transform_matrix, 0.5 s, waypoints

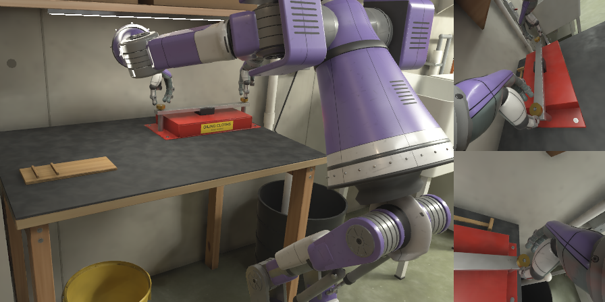R 622 -150 107, -1 0 -100, 90 -44 -1, 42, tips 15 19 124, 24 76 125, 6 76 125, -10 40 66. L 621 194 107, 0 0 -100, -41 91 0, 42, tips 15 -19 124, 24 -77 126, 6 -76 125, -10 -40 66. Base. Camera -628 777 433, 77 -53 -34, -55 -83 7
right matrix: 0.443 0.896 -0.012 0.622 0.897 -0.443 -0.002 -0.150 -0.007 -0.009 -1.000 0.107; gripper: 0.042; thumb: 0.015 0.019 0.124; index: 0.024 0.076 0.125; middle: 0.006 0.076 0.125; ring: -0.010 0.040 0.066
left matrix: -0.913 -0.407 -0.001 0.621 -0.407 0.913 0.002 0.194 0.000 0.002 -1.000 0.107; gripper: 0.042; thumb: 0.015 -0.019 0.124; index: 0.024 -0.077 0.126; middle: 0.006 -0.076 0.125; ring: -0.010 -0.040 0.066
base: 0.000 0.000 0.000

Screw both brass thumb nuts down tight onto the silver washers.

right matrix: 0.114 0.993 -0.007 0.623 0.993 -0.114 0.000 -0.150 -0.001 -0.007 -1.000 0.104; gripper: 0.044; thumb: 0.015 0.018 0.124; index: 0.024 0.077 0.125; ring: -0.010 0.040 0.065
left matrix: -0.723 -0.691 -0.005 0.621 -0.691 0.723 -0.003 0.194 0.005 0.001 -1.000 0.103; gripper: 0.044; thumb: 0.015 -0.018 0.124; index: 0.024 -0.076 0.126; ring: -0.010 -0.040 0.067
base: 0.000 0.000 0.001
